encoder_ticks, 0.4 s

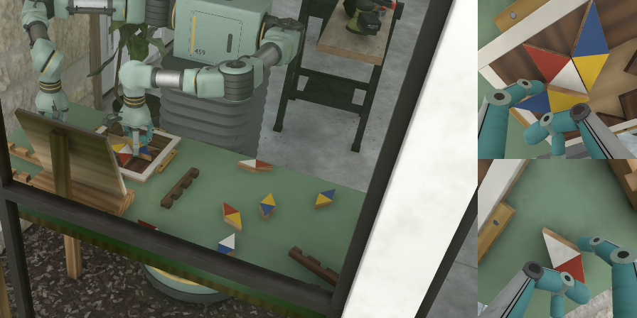R joints 96 65 -109 108 -119 92 -83, 426 -378 25, 0 0 -100, 14 -99 0, 53, tips 0 28 102, 33 19 147, -33 19 147. L joints 91 -5 -98 85 -117 99 -34, 415 -120 43, -3 1 -100, -5 -100 -1, 43, tips 0 -29 103, 26 -14 146, -27 -14 147. Torso joints 308. Base. Camera 1637 435 989, -80 -16 -58, -27 95 12
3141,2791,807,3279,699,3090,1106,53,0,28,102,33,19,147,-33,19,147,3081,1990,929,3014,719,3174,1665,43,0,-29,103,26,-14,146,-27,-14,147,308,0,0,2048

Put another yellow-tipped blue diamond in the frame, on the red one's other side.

3135,2790,807,3278,698,3084,1110,53,0,28,102,34,19,147,-34,19,147,3072,1986,925,3009,715,3167,1669,28,0,-28,102,10,-12,141,-12,-12,143,308,0,0,2048
